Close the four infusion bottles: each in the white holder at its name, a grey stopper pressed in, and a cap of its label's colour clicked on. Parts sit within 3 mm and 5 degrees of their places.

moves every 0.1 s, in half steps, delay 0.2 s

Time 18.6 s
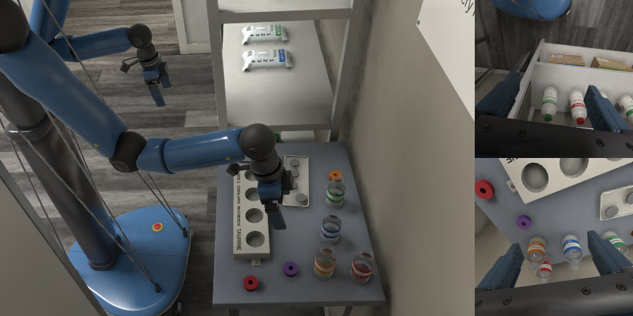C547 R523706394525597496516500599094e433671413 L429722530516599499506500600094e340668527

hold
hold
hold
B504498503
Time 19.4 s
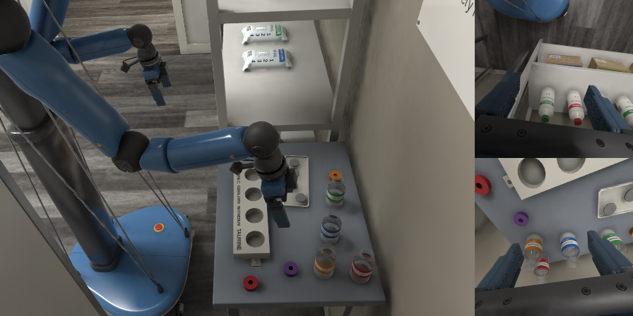C547 R528705396526596496513501599094e439671411 L430723530516599499504500600094e343668523

B534484521
B533484521
B529486519
B523488515
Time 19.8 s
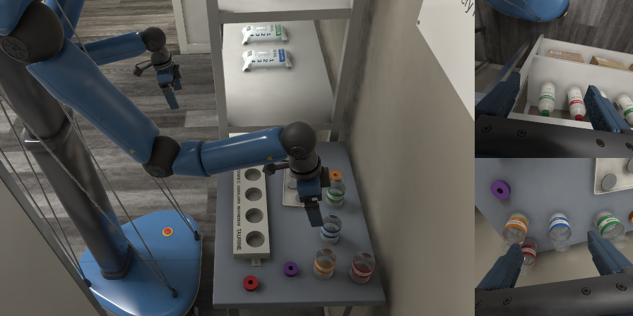C547 R549707397525597498507500600094e457671408 L443723525515599501498499600094e355668514

B515492510
B507497505
hold
hold
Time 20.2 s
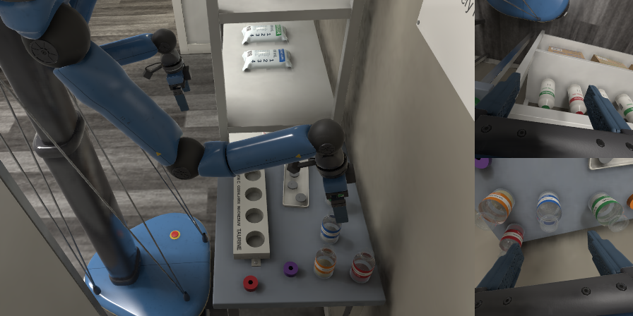C547 R559707399525597499504500600094e466671407 L449723524515599501495500600094e360668510

hold
hold
hold
hold
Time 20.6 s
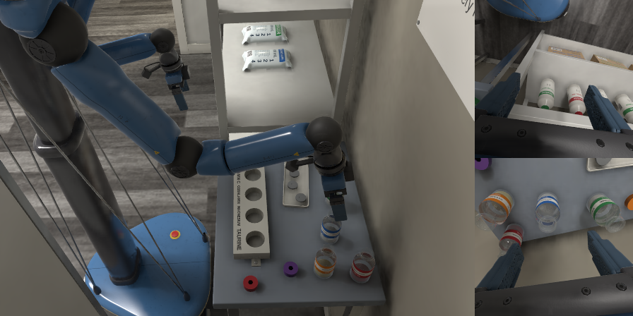C547 R557706400526597499504500600094e466671407 L447723525515599501495500600094e360668510

hold
hold
hold
R494508499500502500487
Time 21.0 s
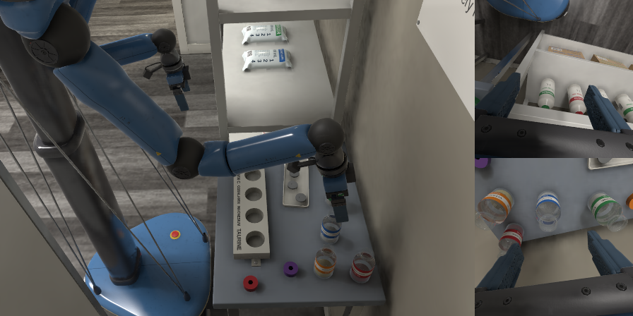C547 R558707399525597499504500600094e466671407 L448723524515599501494500600094e360668510

R491520493500504500477
R491528491
R491530495500502500500
R496520499
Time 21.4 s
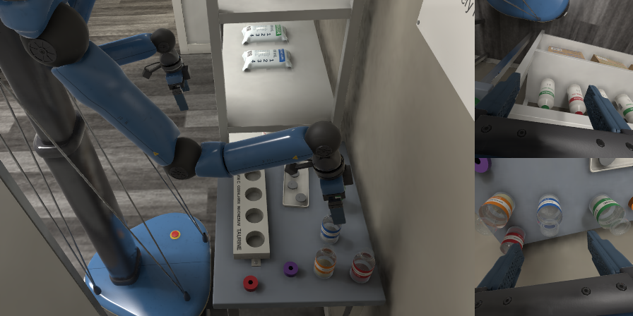C547 R557709399526597498506500600086e465672407 L448723524515599501495500600094e360668510

hold
R498498500
hold
hold
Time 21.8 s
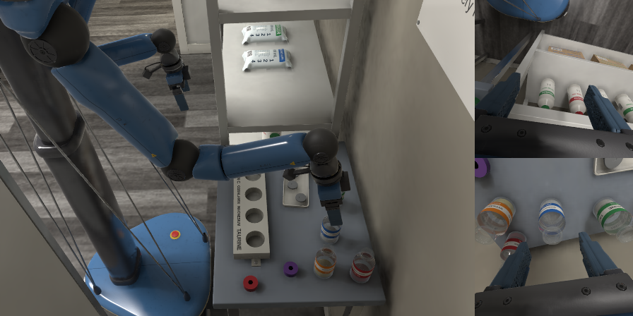C547 R556713398526597498506500600071e463673407 L448723524515599501494500600094e360668510

hold
R502524500
R502550500502500500500
R502562500
R502562500
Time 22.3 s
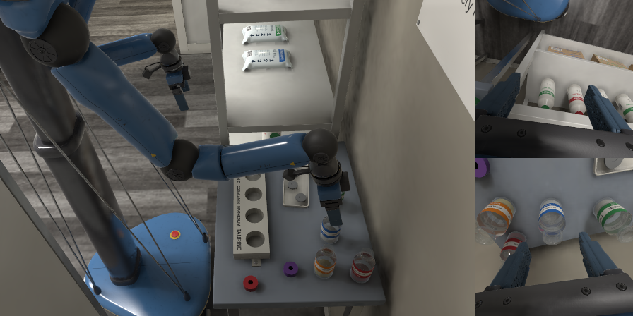C547 R556716398526597498506500600071e463673407 L448723524515599501494500600094e360668510

R502550500
R500532500
R500514500
hold
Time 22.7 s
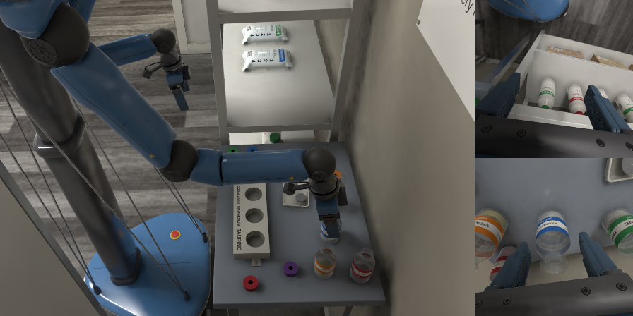C547 R557728398526597499506500600071e462674407 L448723524515599501494500600094e360668510

hold
R500498500500500500460
R500498500500500500460
R500500500500500500460
hold
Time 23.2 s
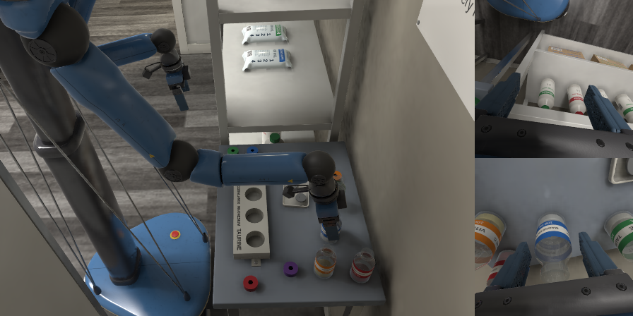C547 R557729398526597499506500600071e462674407 L448723524515599501494500600094e360668510

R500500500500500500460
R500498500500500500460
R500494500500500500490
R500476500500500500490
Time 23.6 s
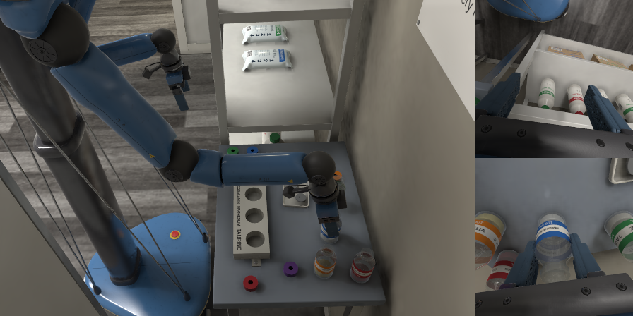C547 R557730398526597499506500600047e462674407 L448723524515599501494500600094e360668510

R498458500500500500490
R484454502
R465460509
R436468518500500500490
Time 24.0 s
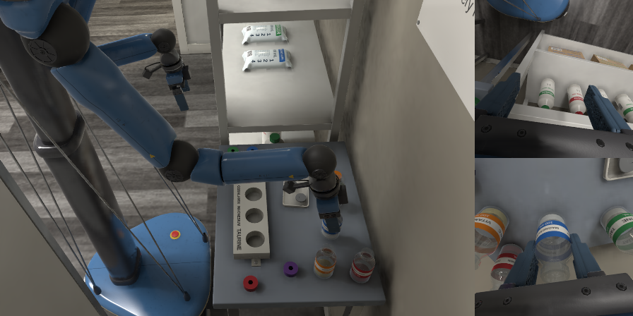C547 R556723398526597499506500600048e462674407 L448723524515599501494500600094e360668510

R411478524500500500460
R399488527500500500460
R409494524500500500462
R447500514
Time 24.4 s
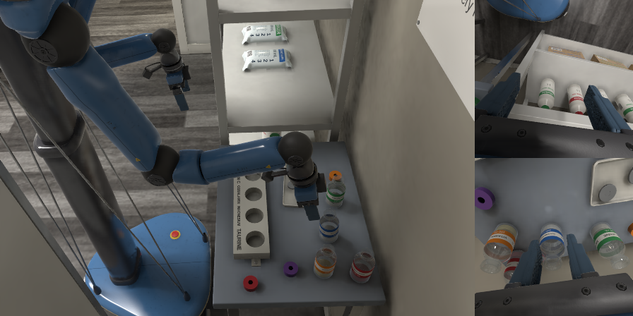C547 R541717402526596499506500600038e451679409 L448723524515599501494500600094e360668510

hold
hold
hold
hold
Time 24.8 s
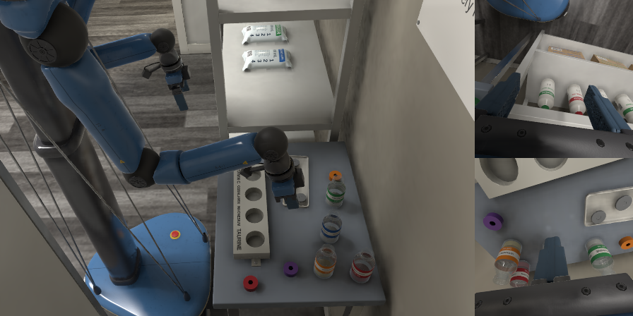C547 R531717405526596499506500600000e439683410 L448723524515599501494500600094e360668510

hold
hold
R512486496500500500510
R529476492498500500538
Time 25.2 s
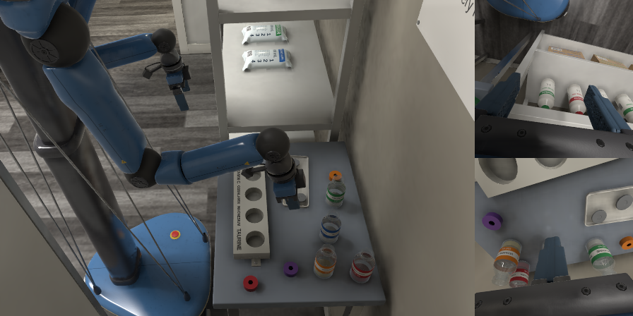C547 R532717405526597499506500600000e439682410 L448723524515599501494500600094e360668510

R556474483
R580480478500500500540
R586486477500500500540
R574494481500500500540
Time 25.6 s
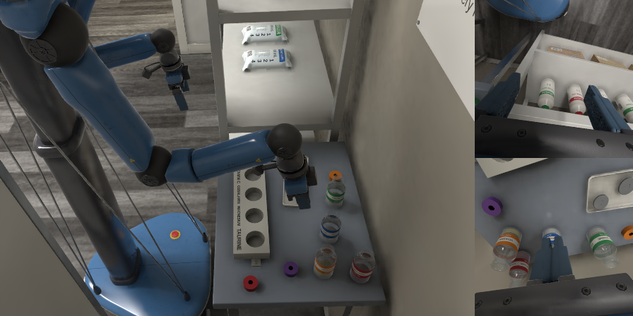C547 R543712402526597498506500600019e451679409 L448723524515599501494500600094e360668510

R553502486500500500538
R533506493
R514504498
R502502500
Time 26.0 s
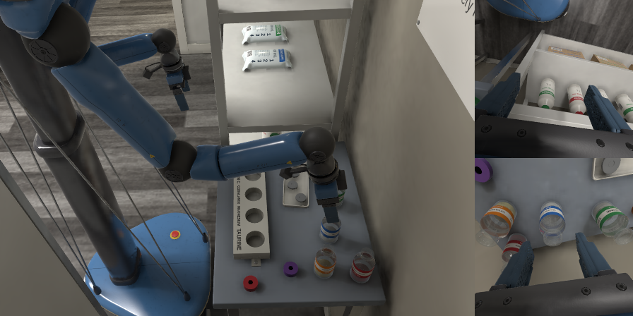C547 R555712398525597498506500600070e462674407 L448723524515599501494500600094e360668510

hold
hold
R502524500
R502548500
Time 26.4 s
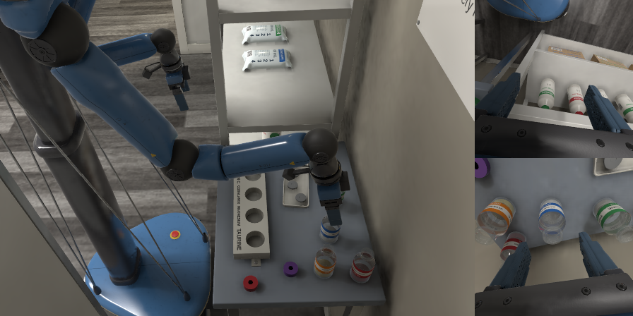C547 R556713398526597498506500600072e463673407 L448723524515599501494500600094e360668510

R500562500
R500562500
R500548500
R500530500
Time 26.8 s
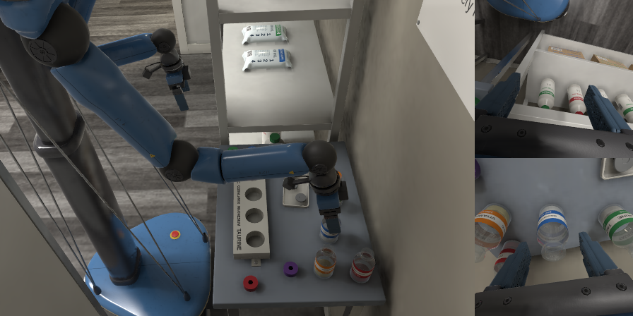C547 R556725398525597498506500600072e462674407 L448723524515599501494500600094e360668510

R500514500
hold
hold
R500500500500500500460
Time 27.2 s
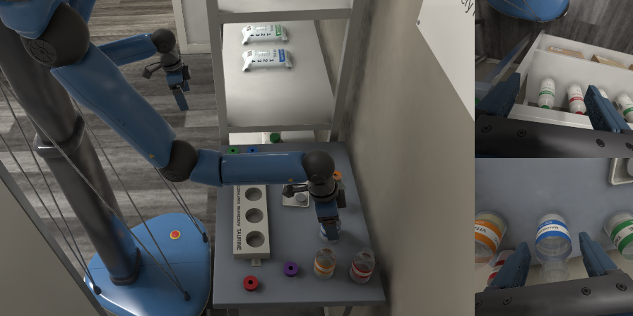C547 R556729398526597498506500600072e462674407 L448723524515599501494500600094e360668510

R500500500500500500460
R500498500500500500460
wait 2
R500500500500500500460
R500500500500500500460
R500500500500500500490
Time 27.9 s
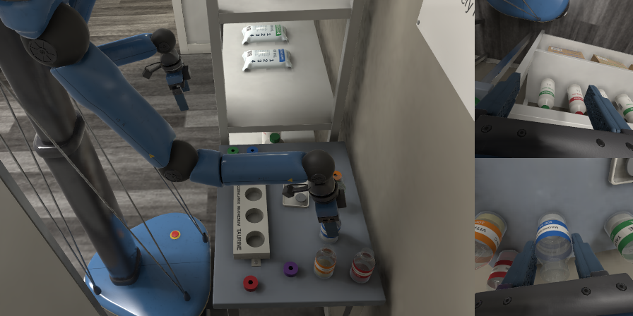C547 R556729398526597498506500600048e462674407 L448723524515599501494500600094e360668510

R500496500500500500490
R500478500500500500490
R498460500
R484452504
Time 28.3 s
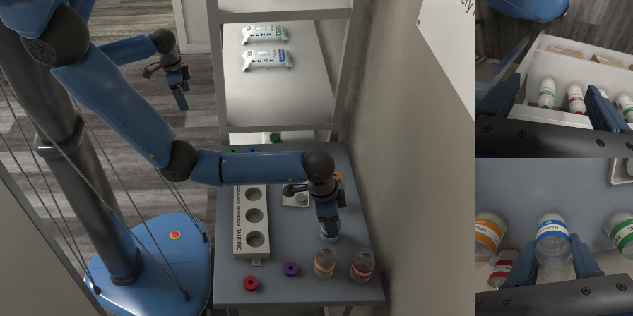C547 R556727398526597498506500600047e462674407 L448723524515599501494500600094e360668510

R465456509
R436466518
R412476523
R399486525
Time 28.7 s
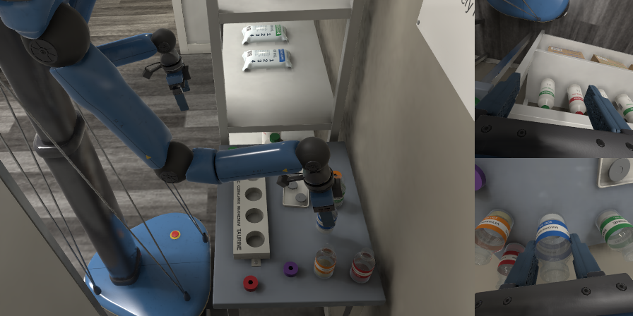C547 R551719400526597498506500600047e459675407 L448723524515599501494500600094e360668510

R395492528
R395498528
R397502526
R405506525
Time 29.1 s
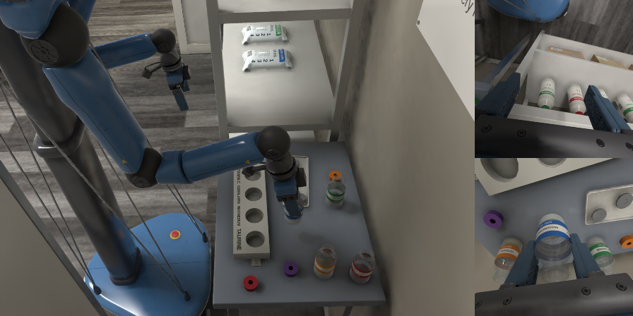C547 R529716405526596498506500600047e440682410 L448723524515599501494500600094e360668510

R416508523
R440510515
R463512510
R482510505
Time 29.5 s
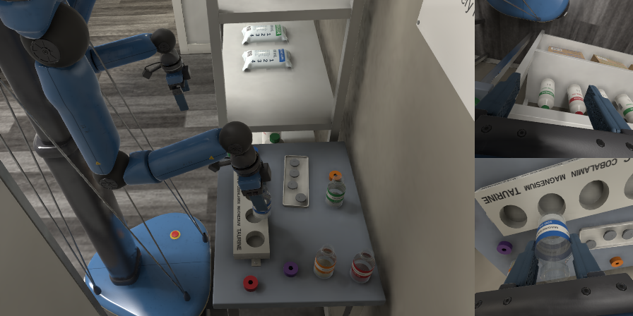C547 R508718411526597498506500600047e417685411 L448723524515599501494500600094e360668510

hold
hold
hold
R500506500
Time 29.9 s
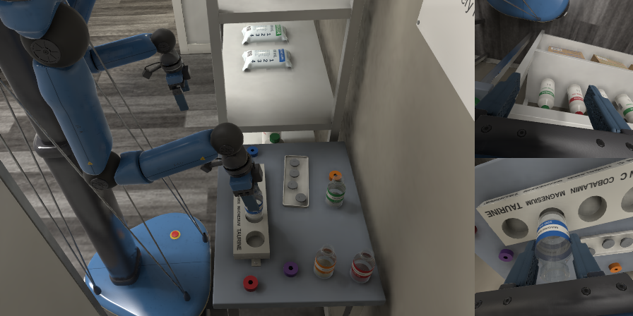C547 R506719411526597498506500600047e414685411 L448723524515599501494500600094e360668510

R500516500
R500524500
R500528500
R500526500
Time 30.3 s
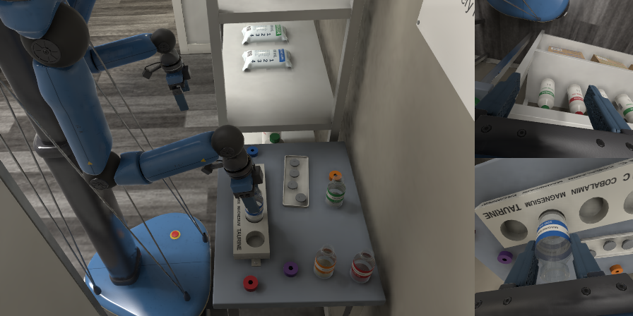C547 R506721411526597498506500600047e414685411 L448723524515599501494500600094e360668510

R500520500
R500514500
R498508500
hold
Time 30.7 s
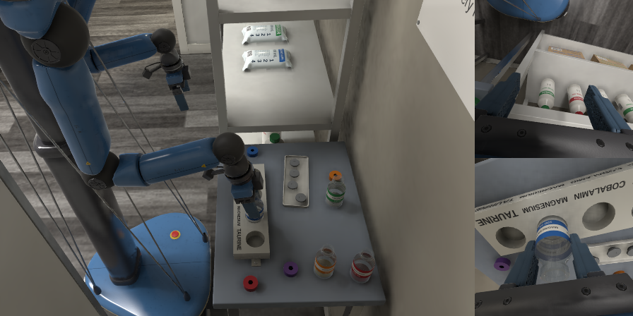C547 R506727411526597498506500600047e413685411 L448723524515599501494500600094e360668510

R500500500
hold
hold
R500500500500500500512
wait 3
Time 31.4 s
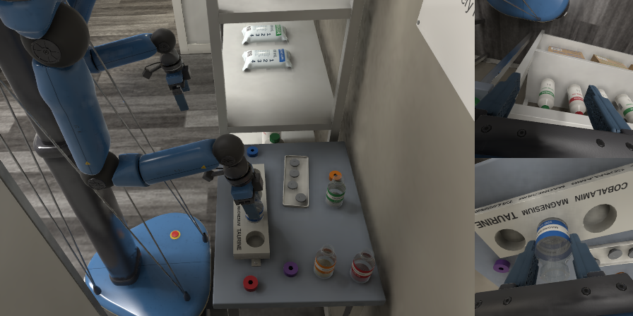C547 R506728411526597498506500600047e412685411 L448723524515599501494500600094e360668510

hold
hold
R500496500
R500476500
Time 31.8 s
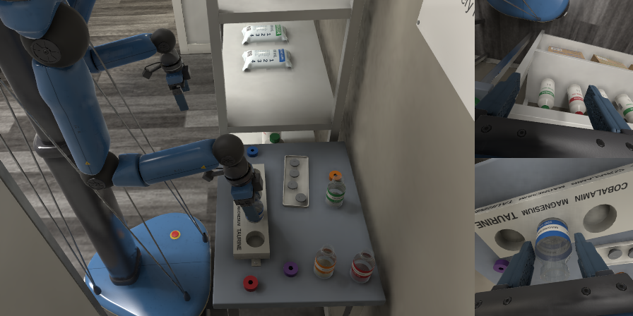C547 R506728411526597498506500600059e412685411 L448723524515599501494500600094e360668510

R500452500
R502432500
R505420495
R514428488
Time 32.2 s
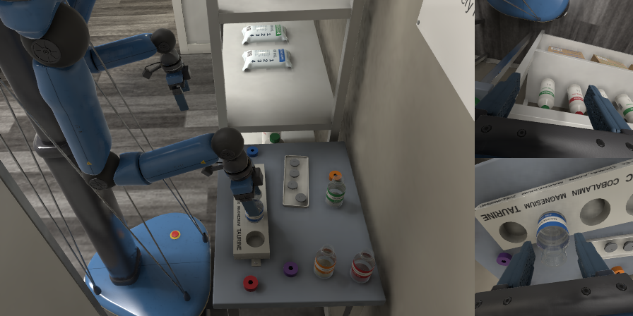C547 R506718411526597498506500600059e415685411 L448723524515599501494500600094e360668510

R525446478500500500503
R541470463
R557488451500500500506
R568502441
